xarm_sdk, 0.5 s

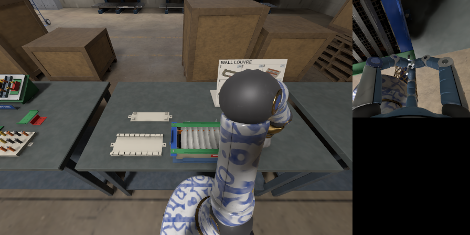R 331 -205 947, 1 0 -100, -71 -71 0, 10, tips 0 -15 132, 10 6 131, -10 7 132. Base. Head 0 49. Camera 18 151 1544, 66 0 -75, 0 -100 0
arm.set_servo_cartesian([331.2, -205.5, 947.1, -179.7, -0.2, -45.0])
arm.set_gripper_position(60)
arm.move_thumb(0.0, -15.0, 132.2)
arm.move_index(10.4, 6.0, 131.2)
arm.move_middle(-10.3, 6.5, 131.5)
base.move(0.0, 0.0, 0.0)
head.move(0.1, 48.7)

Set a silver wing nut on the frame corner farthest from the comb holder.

arm.set_servo_cartesian([334.4, -202.1, 936.5, -179.7, -0.2, -45.0])
arm.set_gripper_position(0)
arm.move_thumb(0.0, -9.8, 129.3)
arm.move_index(6.4, 4.0, 129.2)
arm.move_middle(-5.3, 1.1, 127.9)
